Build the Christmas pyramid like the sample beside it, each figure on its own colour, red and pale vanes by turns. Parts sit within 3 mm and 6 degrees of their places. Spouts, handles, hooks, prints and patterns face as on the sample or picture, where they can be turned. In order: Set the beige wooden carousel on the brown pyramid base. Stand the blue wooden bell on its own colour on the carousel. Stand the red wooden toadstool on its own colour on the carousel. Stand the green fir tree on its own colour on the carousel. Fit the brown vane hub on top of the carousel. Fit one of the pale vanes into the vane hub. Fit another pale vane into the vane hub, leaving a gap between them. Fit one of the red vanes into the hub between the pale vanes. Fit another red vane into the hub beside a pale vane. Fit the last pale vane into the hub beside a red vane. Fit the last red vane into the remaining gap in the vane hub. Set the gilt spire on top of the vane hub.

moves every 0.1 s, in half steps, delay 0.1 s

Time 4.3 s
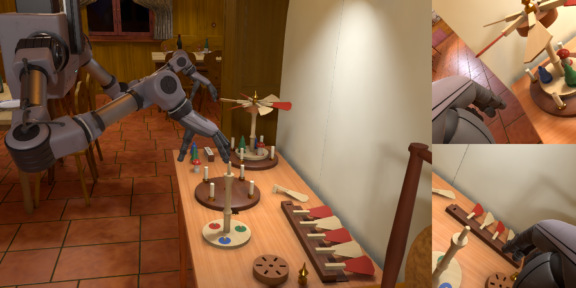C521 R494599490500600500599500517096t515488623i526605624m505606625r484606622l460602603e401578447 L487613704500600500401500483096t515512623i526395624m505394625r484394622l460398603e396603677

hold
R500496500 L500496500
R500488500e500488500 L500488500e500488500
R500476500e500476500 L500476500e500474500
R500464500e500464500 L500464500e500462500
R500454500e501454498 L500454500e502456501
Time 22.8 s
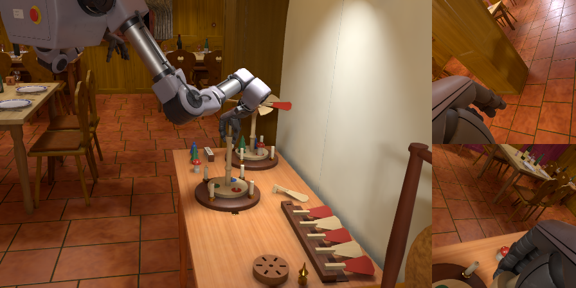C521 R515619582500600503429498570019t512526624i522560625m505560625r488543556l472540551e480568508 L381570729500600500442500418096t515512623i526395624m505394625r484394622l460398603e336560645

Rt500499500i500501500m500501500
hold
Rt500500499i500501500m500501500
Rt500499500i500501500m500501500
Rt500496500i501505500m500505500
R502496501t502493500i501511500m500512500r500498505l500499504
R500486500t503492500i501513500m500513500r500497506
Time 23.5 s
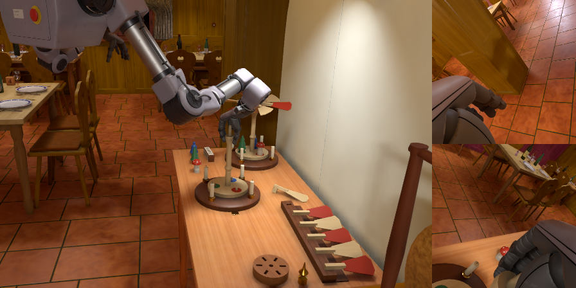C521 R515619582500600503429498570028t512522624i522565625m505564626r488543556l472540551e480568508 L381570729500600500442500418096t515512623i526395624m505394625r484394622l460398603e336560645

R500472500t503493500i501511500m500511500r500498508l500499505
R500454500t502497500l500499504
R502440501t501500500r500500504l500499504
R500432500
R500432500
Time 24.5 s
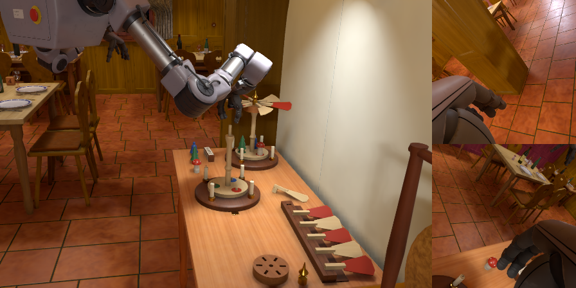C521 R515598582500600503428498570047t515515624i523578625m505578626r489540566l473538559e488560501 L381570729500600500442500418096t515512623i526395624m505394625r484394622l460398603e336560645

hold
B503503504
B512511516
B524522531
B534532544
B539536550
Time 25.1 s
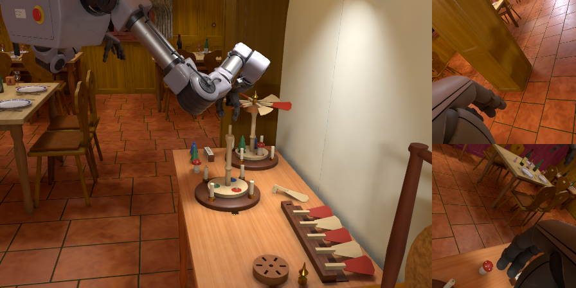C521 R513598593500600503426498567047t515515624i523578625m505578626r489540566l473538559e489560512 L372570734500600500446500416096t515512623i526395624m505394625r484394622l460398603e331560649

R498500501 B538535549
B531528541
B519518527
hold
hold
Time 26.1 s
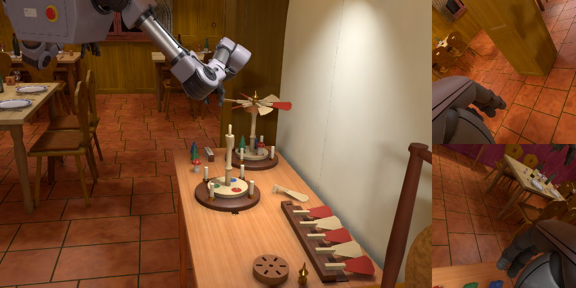C521 R500598635499600503416498555047t515515624i523578625m505578626r489540566l473538559e489560551 L340570753500600500459500409096t515512623i526395624m505394625r484394622l460398603e312560663

R490522522500512500500t500497500
R480540540500522500500i500503500m500503500
R475554553498532499500
R468564562498538499500
R467566566500540500500
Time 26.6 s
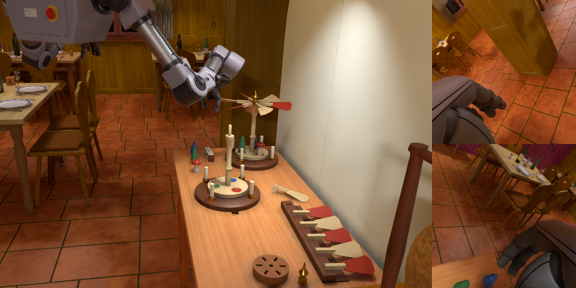C521 R496607644499600502428498569053t515513624i524581625m505581626r489540566l473538559e480568557 L340570753500600500459500409096t515512623i526395624m505394625r484394622l460398603e312560663

R467568566500540500500
R467568566500540500500
R467568566499540498500
R469568568499540498500
R467570568501540498500
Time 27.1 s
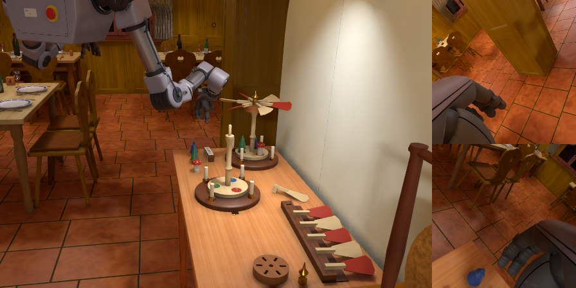C521 R488625661499600501456499590053t515513624i524581625m505581626r489540566l473538559e460578572 L340570753500600500459500409096t515512623i526395624m505394625r484394622l460398603e312560663

R469566566501540498500
R467568566499540498500
R469568566499540498500
R471570558501534498500
R479570546501528498500
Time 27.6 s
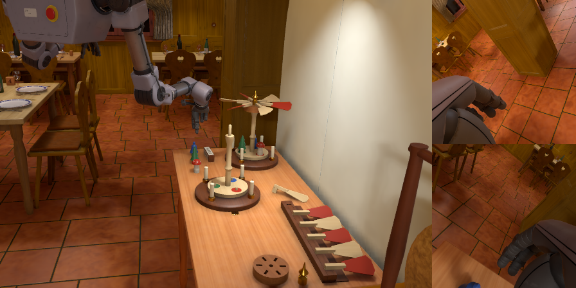C521 R480642679499600500490500599053t515513624i524581625m505581626r489540566l473538559e443578587 L340570753500600500459500409096t515512623i526395624m505394625r484394622l460398603e312560663

R486558527501518498500
R495540511
R499524502
hold
hold
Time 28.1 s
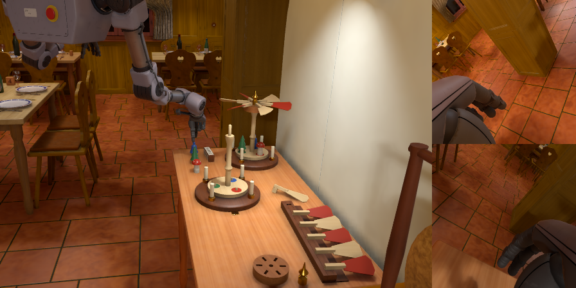C521 R477654684500600500500500600053t515513624i524581625m505581626r489540566l473538559e441575596 L340570753500600500459500409096t515512623i526395624m505394625r484394622l460398603e312560663

hold
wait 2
R501510498t500504500i500497500m500496500
R501524498t500508500i499493500m500493500
R502540501t500511500i499490500m500490500
R502550501t500511500i499489500m500489500
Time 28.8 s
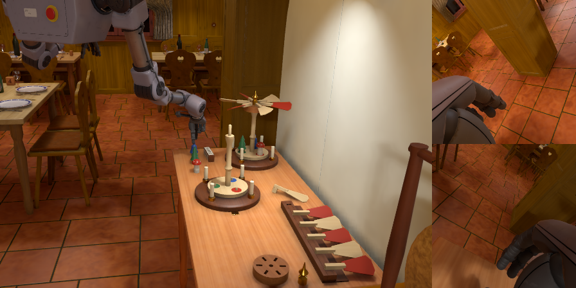C521 R477657683500600500500500600043t515518624i523576625m505576626r489540566l473538559e441575597 L340570753500600500459500409096t515512623i526395624m505394625r484394622l460398603e312560663

R500544500t500510500i499489500m500489500
R499532498t500509500i499495500m500494500
R500516500t500503500i499495500m500494500
Rt500500499i500498499m500498499
Rt501505498i500495499m500495498r500500499l500500499
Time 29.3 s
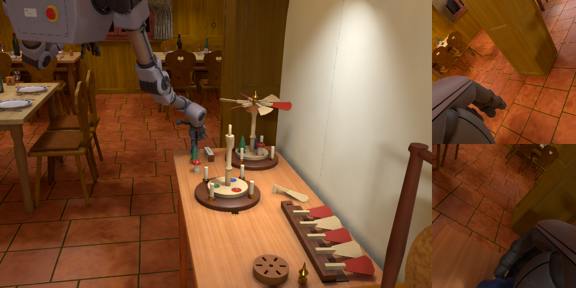C521 R478665684500600500500500600022t515528625i522565626m505565626r489540566l473538559e445571603 L340570753500600500459500409096t515512623i526395624m505394625r484394622l460398603e312560663

Rt501512496i500495498m500494497r500500497l500500497
Rt501515496i500494498
Rm500494498r500500497
R500498500t501513497r500500497l500500498
R500486500l500500498
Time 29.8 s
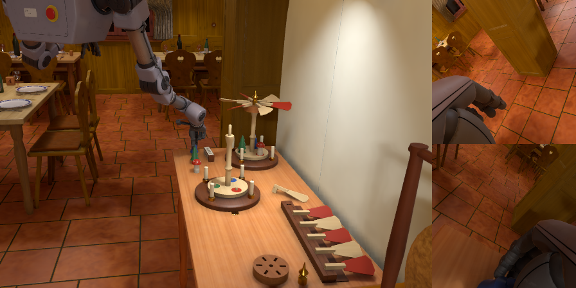C521 R478665683500600500500500600020t515529624i522564625m505564625r489540562l473538556e445571603 L340570753500600500459500409096t515512623i526395624m505394625r484394622l460398603e312560663

R502468494r500500497l500500498
R507448475502490501500l500501498
R513434452502480501500r500501497l500501498
R524426430500472500500
R524426420499468502500m500493497r500501498l500501498
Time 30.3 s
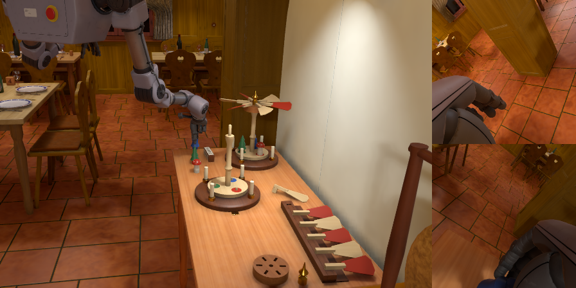C521 R479653677500600501491499600020t515529624i522564625m505564625r488541558l473539553e442577592 L340570753500600500459500409096t515512623i526395624m505394625r484394622l460398603e312560663

R526426416501464502500
R524426415501462502500
R526424414499462502500r500502499l500501499
R526428414499464502500
R528428414501466502500
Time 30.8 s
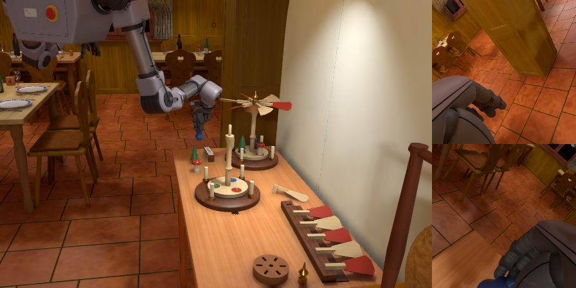C521 R485634655500600501461499592020t515529624i522564625m505564625r488543556l472540551e452580568 L340570753500600500459500409096t515512623i526395624m505394625r484394622l460398603e312560663

R529428412501464502500
R531434411499464502500
R535444406499464502500
R542464402499464502500
R551486398499466502500
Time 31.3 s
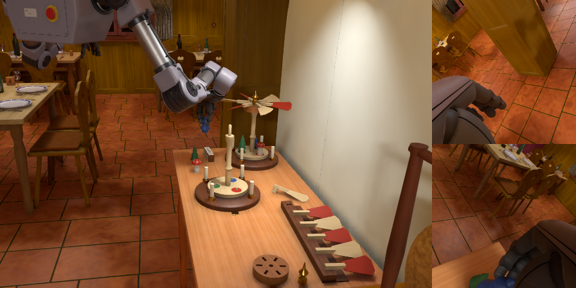C521 R493618632499600502434498575020t515529624i522564625m505564625r488543556l472541551e474570544 L340570753500600500459500409096t515512623i526395624m505394625r484394622l460398603e312560663

R555518405499472502500
R558542412499476502500
R557562422500482500500
R556570433498486499500
R553576436498488499500
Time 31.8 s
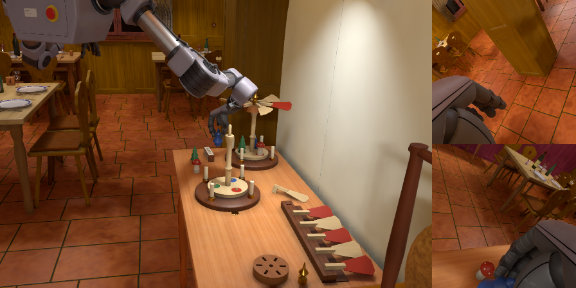C521 R507627609499600502419498559020t515529624i522564625m505564625r488543556l472541551e489554531 L340570753500600500459500409096t515512623i526395624m505394625r484394622l460398603e312560663

R553578438499488498500
R550580439497490497500
R541574451499490498500
R525558470
R510542488
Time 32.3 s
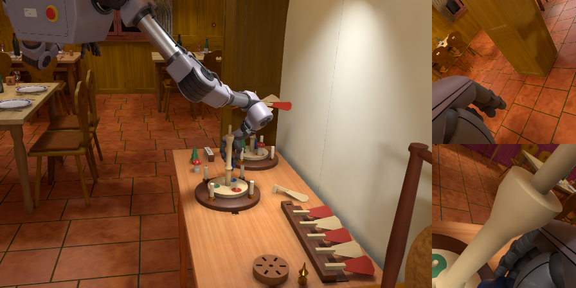C521 R519646594499600501414499551020t515529624i522564625m505564625r488543556l472541551e487559539 L340570753500600500459500409096t515512623i526395624m505394625r484394622l460398603e312560663

R503524497
hold
hold
R500500500498500499500
hold
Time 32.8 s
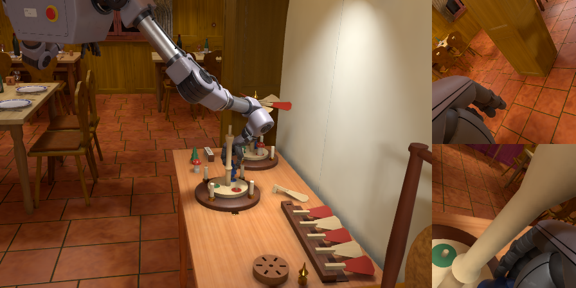C521 R519650593500600501414499551020t515529624i522564625m505564625r488543556l472541551e486562544 L340570753500600500459500409096t515512623i526395624m505394625r484394622l460398603e312560663

hold
R502504501501500498500
R502508499
R502512499502500499500
R502512499
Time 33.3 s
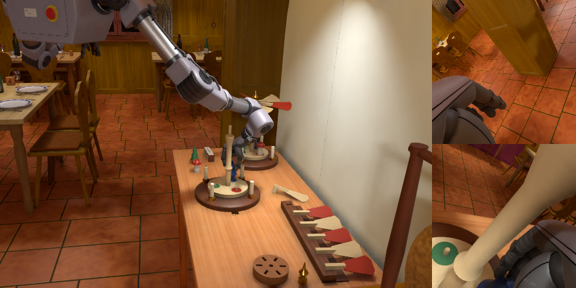C521 R519652593501600500414500551020t515529624i522564625m505564625r488543556l472541551e485562544 L340570753500600500459500409096t515512623i526395624m505394625r484394622l460398603e312560663

R500514500
R500516500
hold
hold
hold
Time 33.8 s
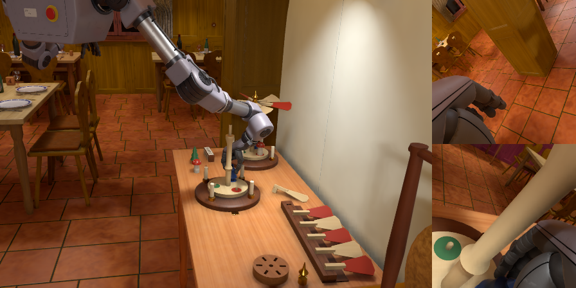C521 R520655593501600501414500551020t515529624i522564625m505564625r488543556l472541551e485563548 L340570753500600500459500409096t515512623i526395624m505394625r484394622l460398603e312560663

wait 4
R501500498
hold
hold
hold
R500502500t500507499i500497500m500497499
R500504500t500501500i500499500m500499500
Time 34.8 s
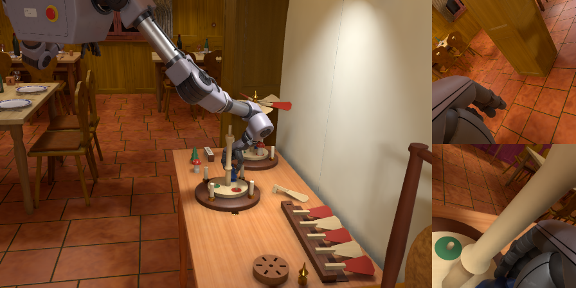C521 R520655593501600501414500551020t515529624i522564625m505564625r488543556l472541551e485563547 L340570753500600500459500409096t515512623i526395624m505394625r484394622l460398603e312560663

Rt500499500i500501500m500501500
hold
Rt500499500i500501500m500501500
R500498500i500502500m500501500
R500486500t500495500i500505500m500506500
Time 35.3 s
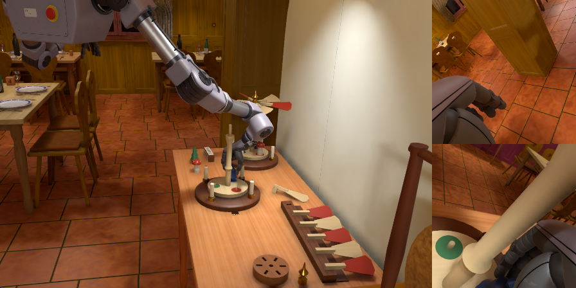C521 R520655593501600501414500551023t515527624i522565625m505565625r488543556l472541551e485563548 L340570753500600500459500409096t515512623i526395624m505394625r484394622l460398603e312560663

R501468498t500491500i501509500m500510500r500498504l500499504
R501446498t500489500i501511500m500511500r500499505
R498432499500504500500t500489500i501512500m500511500r500499505l500499504
R488434513500516500500t500489500i501512500m500511500r500499505l500499504
R475444524499528502500t500491500i501509500m500509500r500499505l500499504
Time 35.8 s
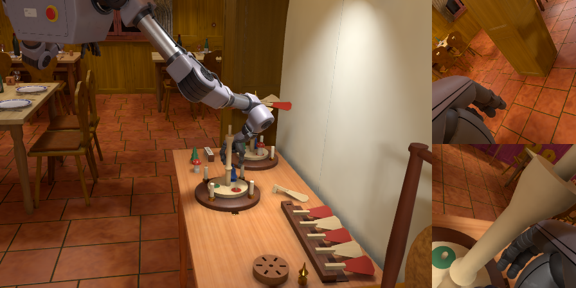C521 R520645593501600501414501552047t515516624i523578625m505578625r488542560l472539554e487558538 L340570753500600500459500409096t515512623i526395624m505394625r484394622l460398603e312560663

R464454533501536502500r500499504l500499503
R461464537501538502500l500499502
R457476542501540502500
R453486549502540501500
R447506556502540501500
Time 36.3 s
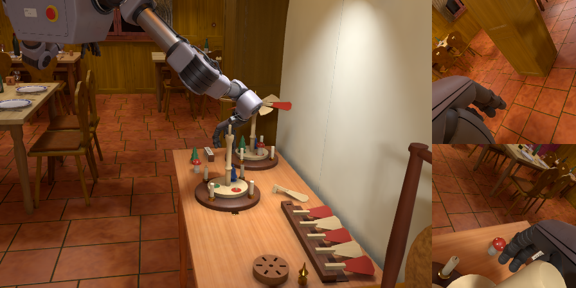C521 R511634601501600500434500575065t515507624i524587625m505587625r489540566l473538559e489550525 L340570753500600500459500409096t515512623i526395624m505394625r484394622l460398603e312560663

R443522563500540500500
R436536572499540502500
R435542575500540500500
R433546577500542500500
R436548574500540500500
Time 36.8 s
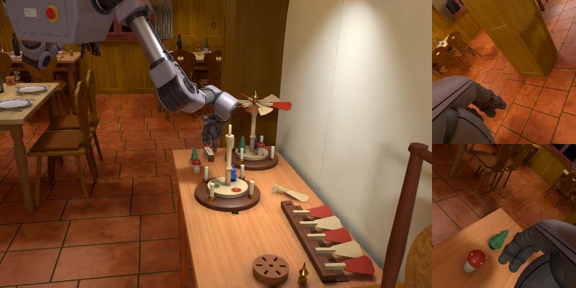C521 R497639618500600500464500593065t515507624i524587625m505587625r489540566l473538559e470567529 L340570753500600500459500409096t515512623i526395624m505394625r484394622l460398603e312560663

R442552567500536500500
R451556557501530498500
R468550535501518498500
R486540515
R499522502500502500500
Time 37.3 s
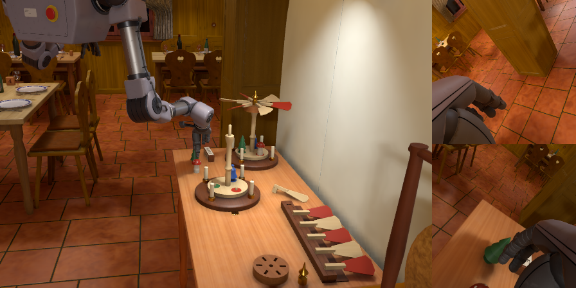C521 R483652634500600500492500600065t515507624i524587625m505587625r489540566l473538559e445581545 L340570754500600500459500409096t515512623i526395624m505394625r484394622l460398603e312560663

hold
R500502500
hold
R500502500t500502500i500498500m500498500
R500508500t500506500i499494500m500495500
R500518500t500509500i499491500m500492500
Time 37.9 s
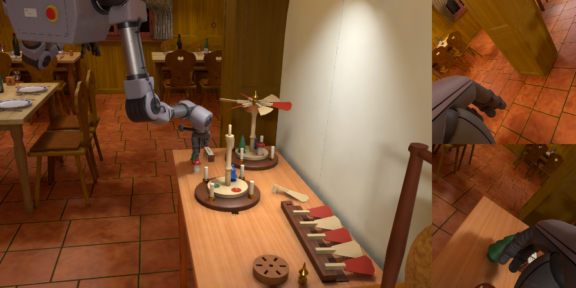C521 R483656634500600500493500600063t515507624i524586625m505586625r489540566l473538559e444581547 L340570753500600500459500409096t515512623i526395624m505394625r484394622l460398603e312560663

R500530500501500498500t500511500i499490500m500490500
R500538500t500511500i499489500m500489500
R500534500t500510500i499490500m500489500
R500526500t500503500i500496500m500495500
Rt500499500i500501500m500499500
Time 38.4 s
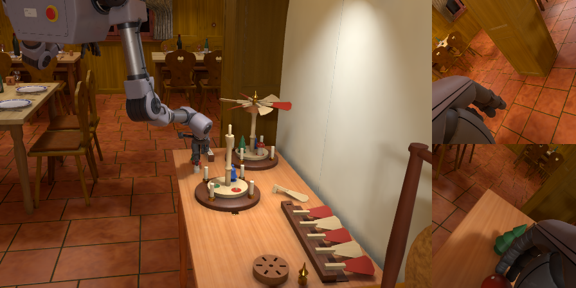C521 R483663634500600501493499600034t515521625i523571625m505571626r489540566l473538559e444582550 L340570753500600500459500409096t515512623i526395624m505394625r484394622l460398603e312560663

Rt501504499i500498500m500499499
Rt501509498i500495499m500497498r500500497l500500497
Rt501511498i500494499m500495498
Rr500500497
R500502500t501511498i499493499m500494499r500500497l500500498
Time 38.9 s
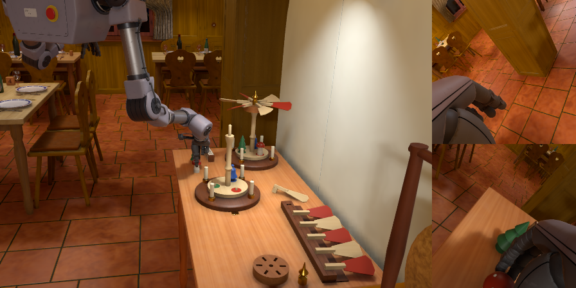C521 R483664634500600500493500600034t515522624i523571625m505571625r489540563l473538557e444582551 L340570753500600500459500409096t515512623i526395624m505394625r484394622l460398603e312560663

R500494500l500500498
R500480500r500500497l500500498
R512464493498506499500
R536450483499514498500r500501497l500501498
R559444469499524496500
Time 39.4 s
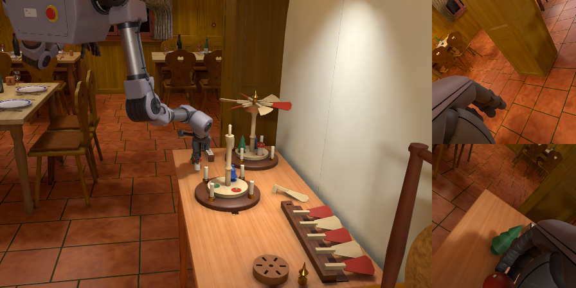C521 R485659633501600500496500600034t515521624i523571626m505570625r489541559l473538554e444581549 L340570754500600500459500409096t515512623i526395624m505394625r484394622l460398603e312560663

R578446459501532496500
R585450455501534496500r500501498l500501498
R587450456500534494500
R585450455500536494500
R587450456500536494500
